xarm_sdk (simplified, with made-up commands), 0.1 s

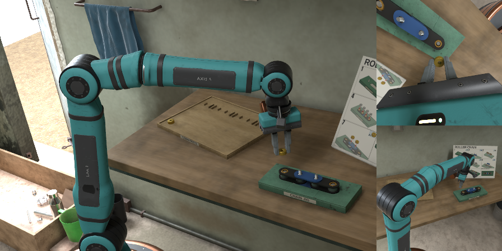R 487 -454 962, 0 0 -100, -87 50 0, 23. Camera -495 -1451 1809, 49 74 -46, 78 -61 -14
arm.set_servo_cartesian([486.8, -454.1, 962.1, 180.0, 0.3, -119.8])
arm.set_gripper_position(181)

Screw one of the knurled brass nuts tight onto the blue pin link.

arm.set_servo_cartesian([490.0, -522.8, 957.9, 179.8, -0.1, -107.8])
arm.set_gripper_position(0)
